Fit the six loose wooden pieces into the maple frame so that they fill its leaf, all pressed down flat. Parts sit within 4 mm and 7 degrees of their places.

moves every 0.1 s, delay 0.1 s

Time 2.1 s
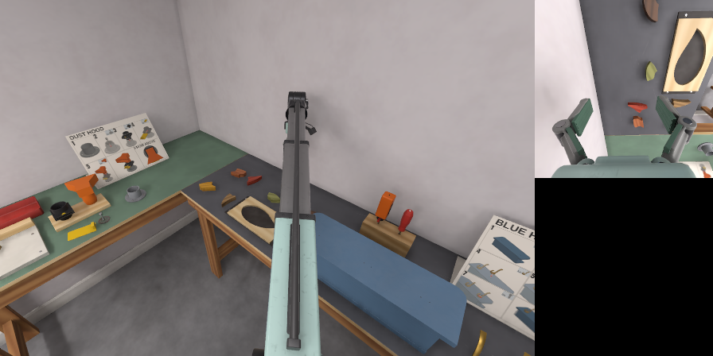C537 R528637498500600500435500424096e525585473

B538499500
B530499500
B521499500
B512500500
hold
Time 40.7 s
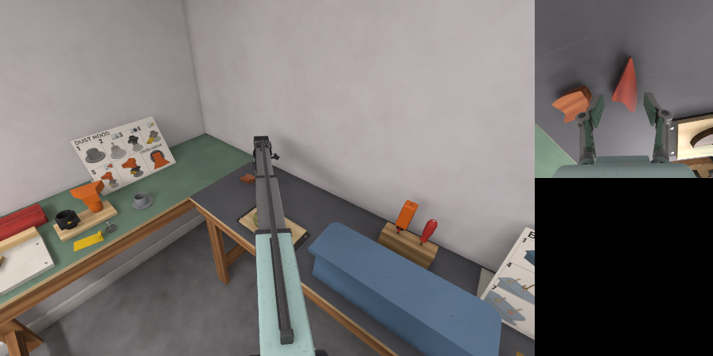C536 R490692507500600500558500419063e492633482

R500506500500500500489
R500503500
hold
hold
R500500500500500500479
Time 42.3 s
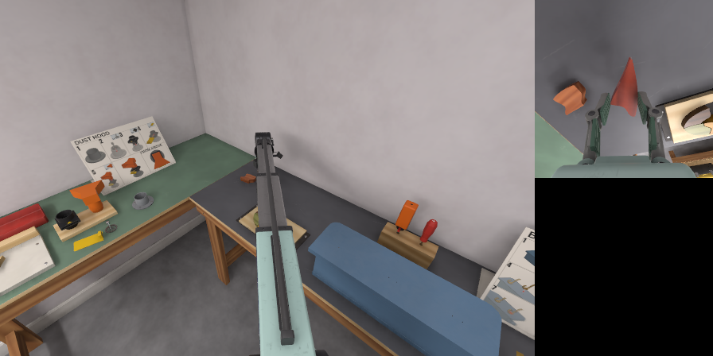C536 R494682495500600500540500408044e496625467

R519500434500533500500
R519500434499533500500
R519500434499533500500
R519500434499533500500
R519500434499533500500
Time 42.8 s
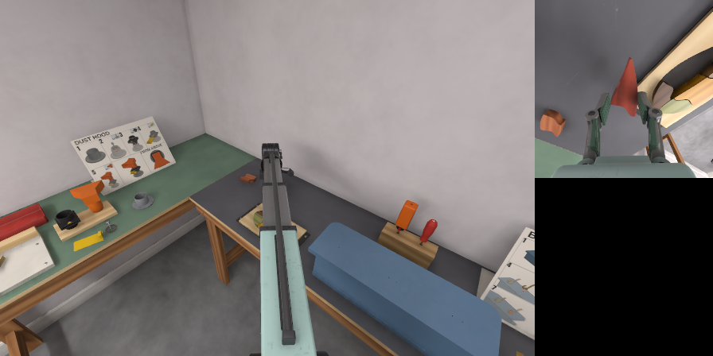C536 R501682468500600500495500400044e502625443

R519500434499533500500
R518501436500532499500
R516507445500528499500
R512513457500522500500
R507513475499513500500
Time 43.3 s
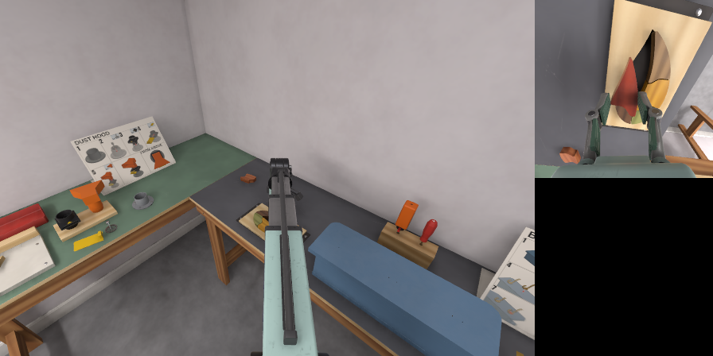C536 R510682440500600501448501414044e509625415

R503508488499506500500
R501503497
hold
hold
hold
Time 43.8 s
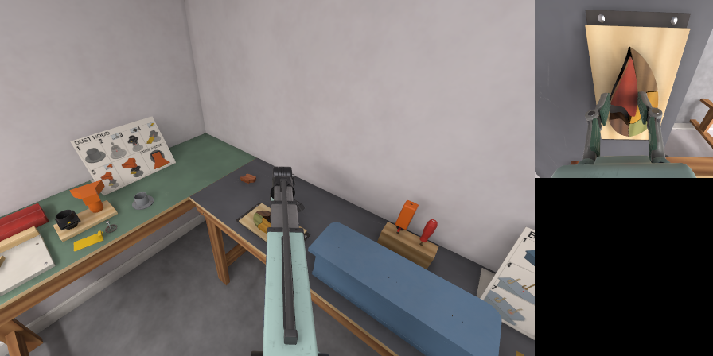C536 R511686433500600500439500421044e511628409

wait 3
R500501500
R500502500
R500504500
R500505500
R500506500
R500507500
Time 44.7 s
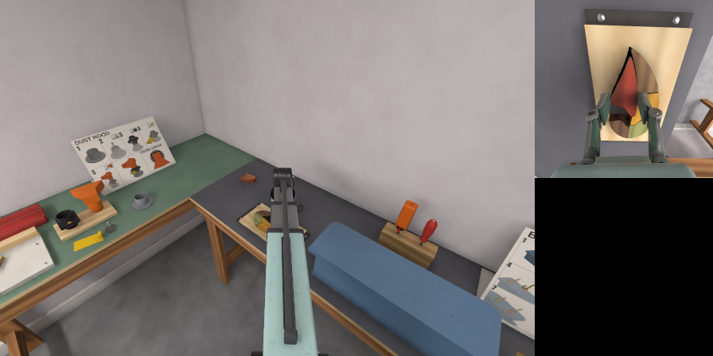C536 R511688433500600500439500421044e511630409

R500507500
R500507500
R500506500
R502505498500499500500
R503504497500498500500
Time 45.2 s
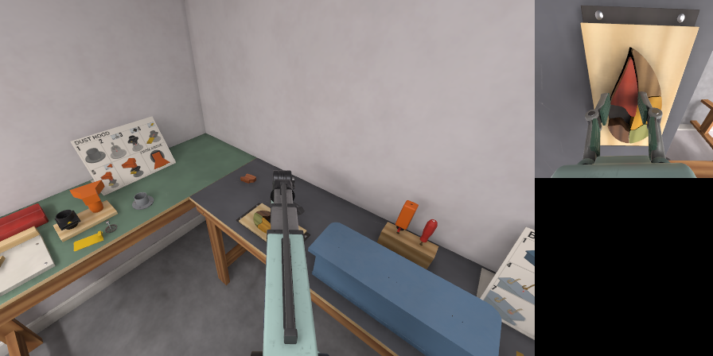C536 R512691433500600500439500421044e511632409

R503503496
R502502497
R502501498500499500500
R501501499
hold
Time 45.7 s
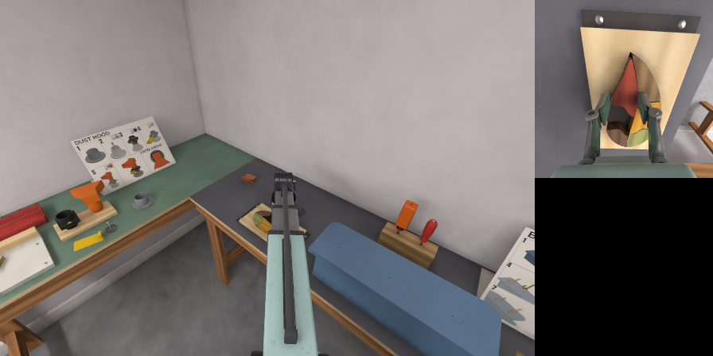C536 R513691432500600500441500420044e511633407

hold
hold
R500500500500500500510
R500500500500500500508
hold
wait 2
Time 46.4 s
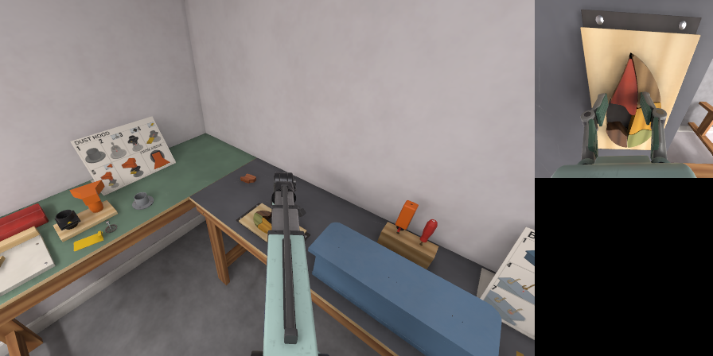C536 R513692432500600500441500419052e512633407

hold
R500498500
R500493500
R500491499500500500460
R501492497500500500460
R502497495500500500460
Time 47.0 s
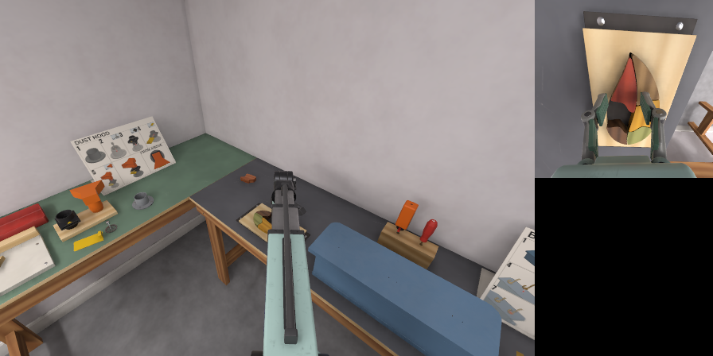C536 R513690432500600500441500419049e512632407

R502500493500500500460
R502504494
R501507496
R500508499
R500507500
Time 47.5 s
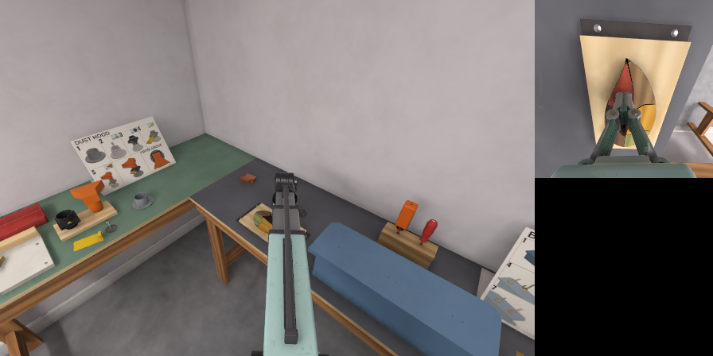C536 R513691430500600500441500419000e512632405

R500505500
hold
R500502500
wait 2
R499490503
R496480508500500500510
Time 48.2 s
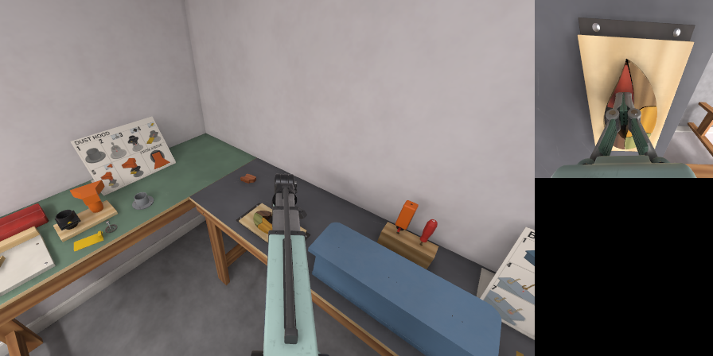C536 R513692430500600500441500419000e512633405

R489479525500500500509
R481487542500499500517
R476497556
R473500560500498500517
R473500559
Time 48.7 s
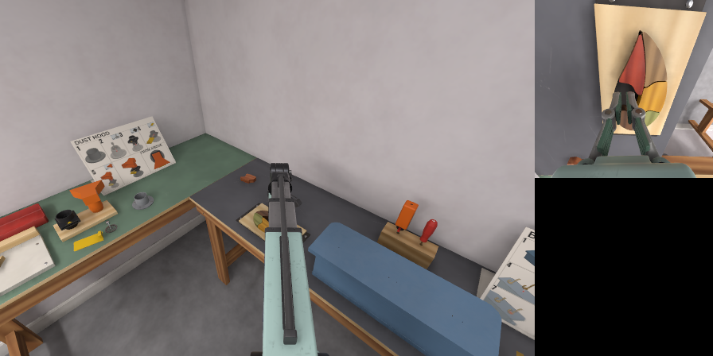C536 R507686445500600500442500419008e506628422

R473500559500499500525
R473500559500499500500
R473501559500499500533
R473501559
R473501559501498500508
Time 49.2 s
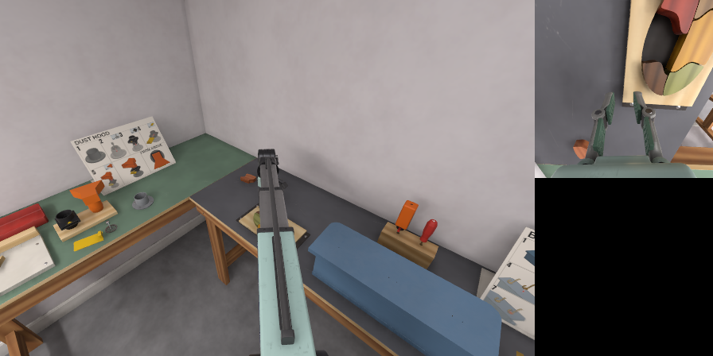C536 R495686471500600499443500418041e495629449

R474501560
R473501560501498501508
R474500560
R474500559500499500507
R473500559500499500500
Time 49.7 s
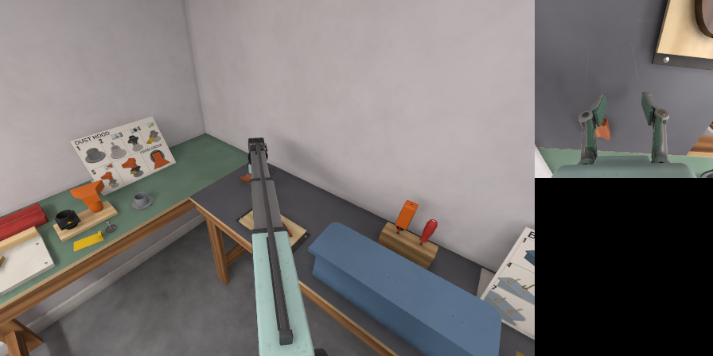C536 R483686497500600500445500417060e485629475

R473501558500499500506
R476504554
R480506546501499500500
R486506530
R492505515
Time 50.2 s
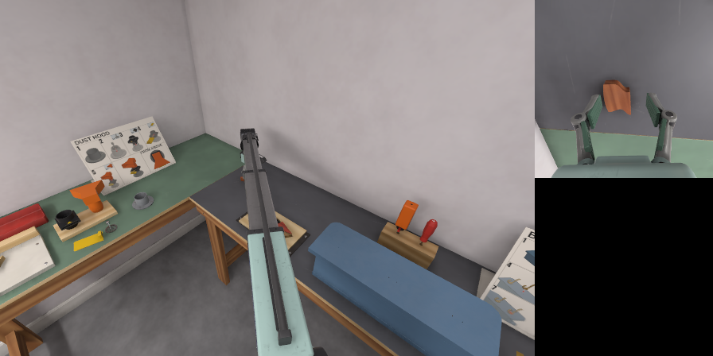C536 R473688521500600500446500416070e475630497

hold
hold
hold
hold
R501505500
R501510500
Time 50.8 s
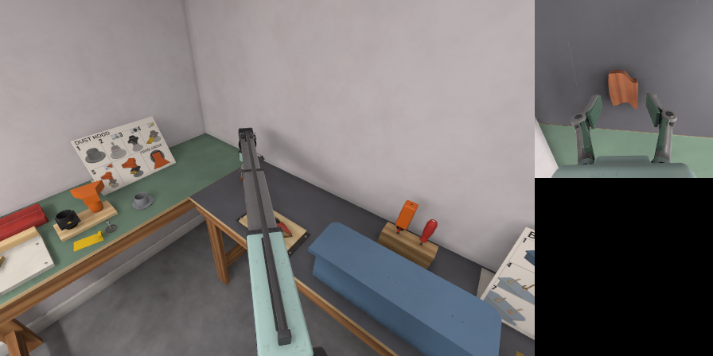C536 R471689523500600500446500416070e475631498

R501514500
R501514500
R500511500
R500507500
hold
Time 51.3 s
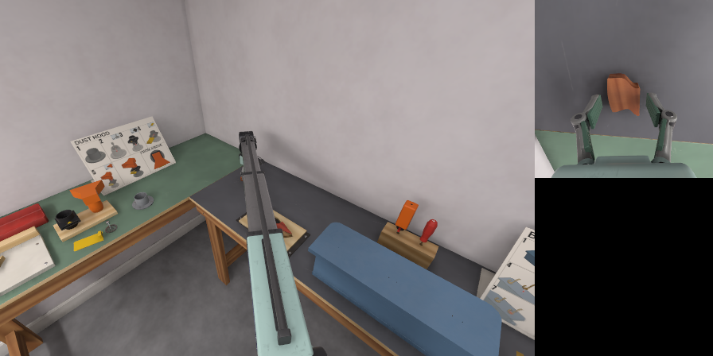C536 R472694523500600500446500416070e475636498

R500501500
R500500500500500500489
hold
hold
hold
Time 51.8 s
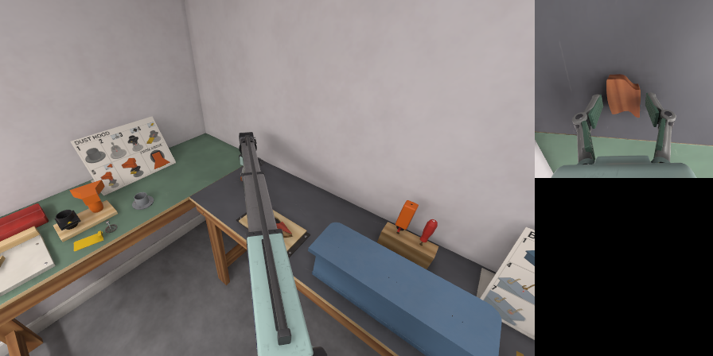C536 R472694523500600500446500416059e475636498

R500500500500500500479
hold
hold
hold
R500493500
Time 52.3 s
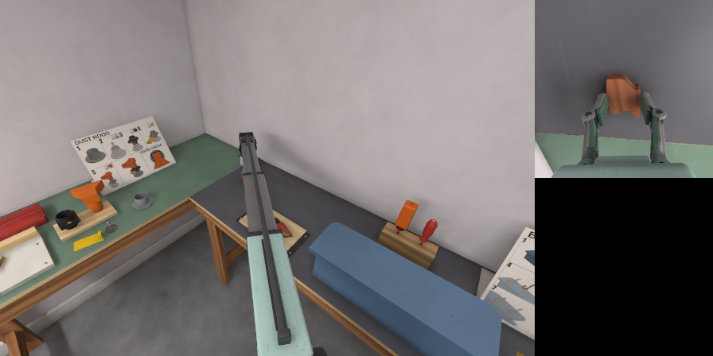C536 R472694523500600500446500416051e475636498

R500480500
R504469492500501500500
R509465477500503500500
R516473460500505500500
R521484447500506500500
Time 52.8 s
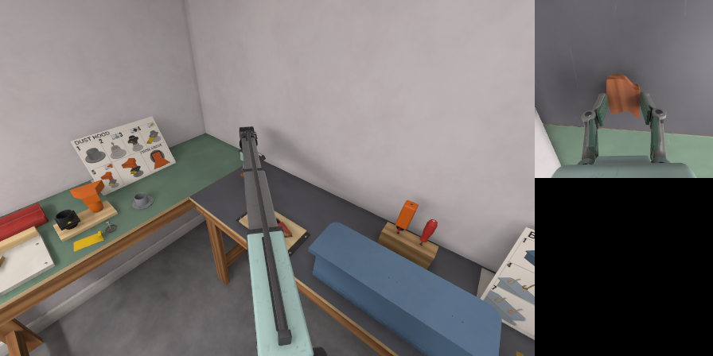C536 R474683517500600500444501417051e478626492

R524495439499506500500
R526500437499507500500
R526500437499507500500
R526500437500507500500
R525500437500507500500
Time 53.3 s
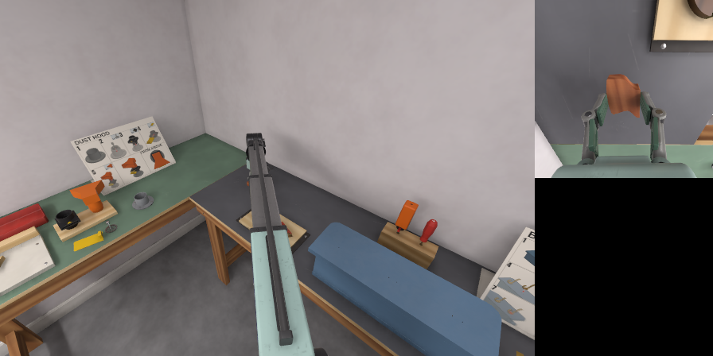C536 R485682490500600500436500423051e488625465

R525500436500507500500
R525500437500508500500
R525500437499507500500
R525500437499507500500
R525500437499507500500
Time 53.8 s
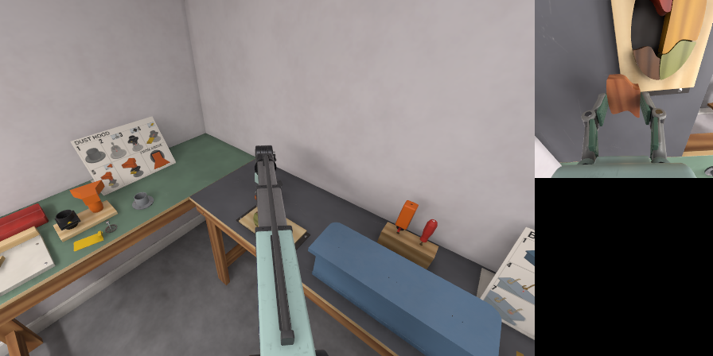C536 R496682461500600500428500431051e498625436

R523504442500507500500
R519511452500506500500
R513514467
R507511483
hold
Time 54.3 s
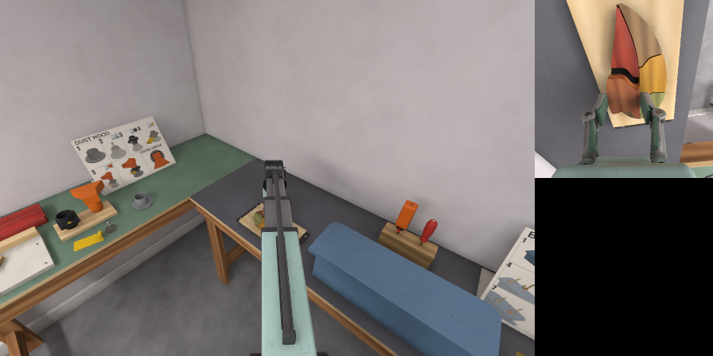C536 R504686442499600500423500437051e504628417

hold
hold
R500500500
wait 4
R500501500
R500502500
R500504500
R500505500
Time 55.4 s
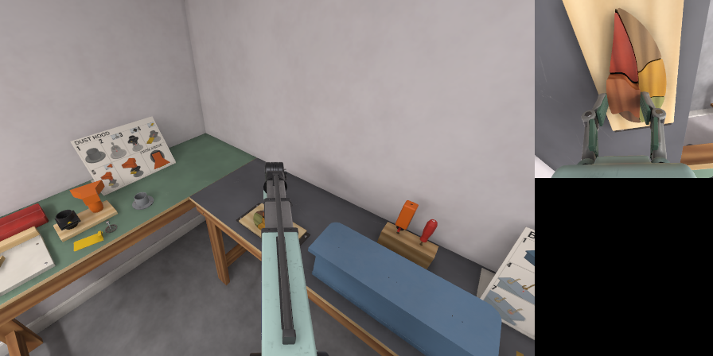C536 R504687442500600500423500437051e505629417

R500507500
R500507500
R500507500
R500507500
R500507500
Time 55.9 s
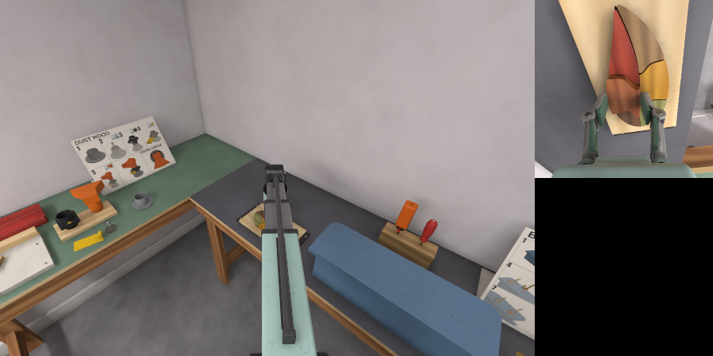C536 R504690442500600500423500437051e505632417

R500507500
R500505500
hold
hold
hold
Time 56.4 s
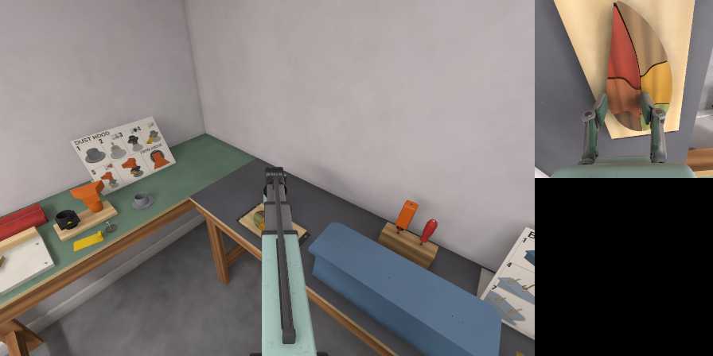C536 R504692442500600500423500437051e505633417

R500500500500500500510
R500500500500500500508
hold
hold
hold
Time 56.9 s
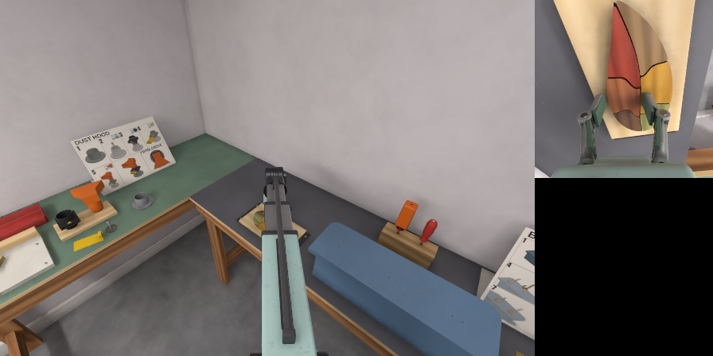C536 R504692442500600500423500437059e505633417

R500495500
R500490500500500500460
R500490500500500500460
R500494500500500500460
R501499500500500500475
R501503499
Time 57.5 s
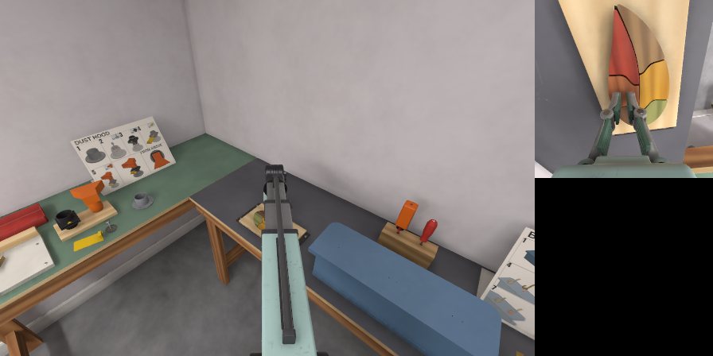C536 R504689442500600500423500437003e505631417

R501506499
R500508500
R500507500
R500506500
hold
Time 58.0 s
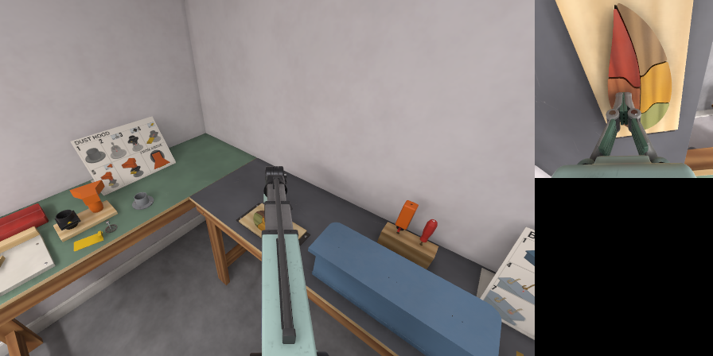C536 R504692442500600500423500437000e505633417

hold
R500488500
R502474497500500500525
R507460486
R514456472500500500540
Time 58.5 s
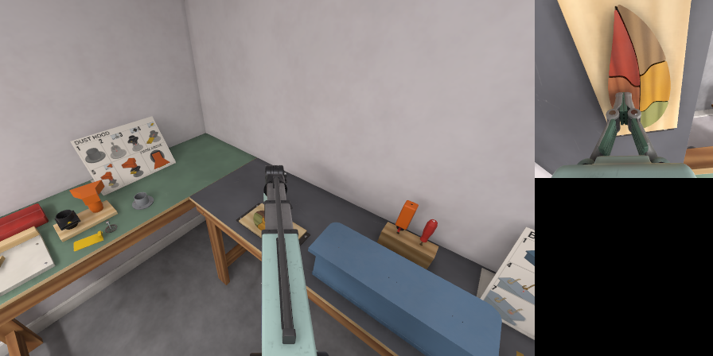C536 R505686441500600500423500437007e505627415

R520456460500500500540
R523460454500500500540
R522465455499500500540
R519472461499500500520
R513482475
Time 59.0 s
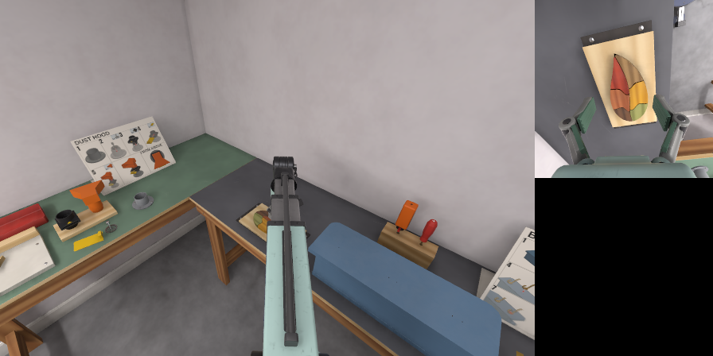C536 R513668424500600500423500437095e513613398

R506492488
R502497497
hold
hold
hold
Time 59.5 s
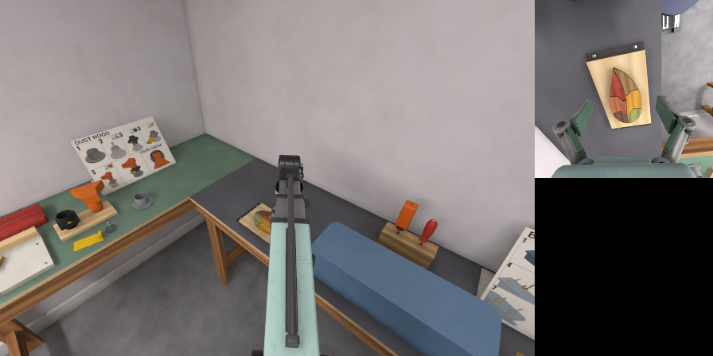C536 R515665419500600500423500437096e514611395

hold
hold
hold
hold
hold
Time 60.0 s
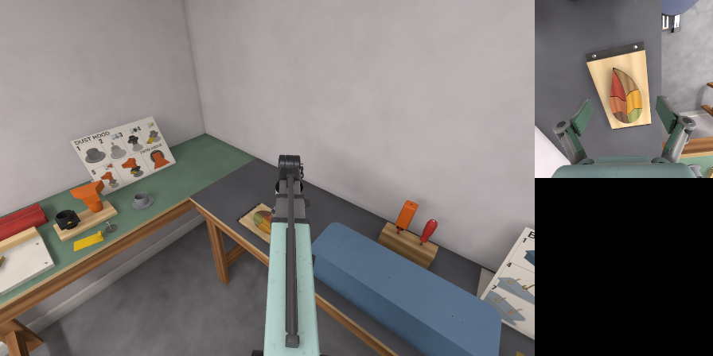C536 R515665419500600500423500437095e514611395

hold
hold
hold
hold
hold
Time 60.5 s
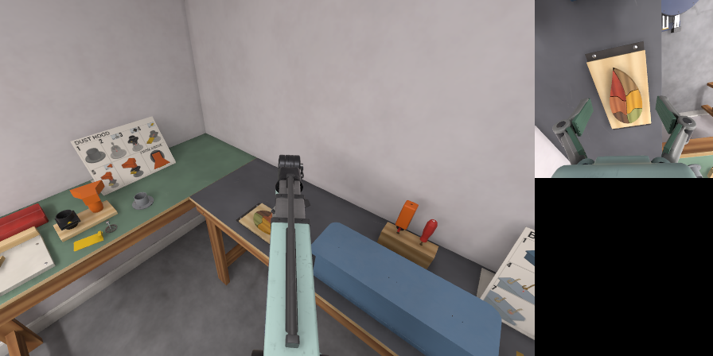C536 R515665419500600500423500437095e514611395

done
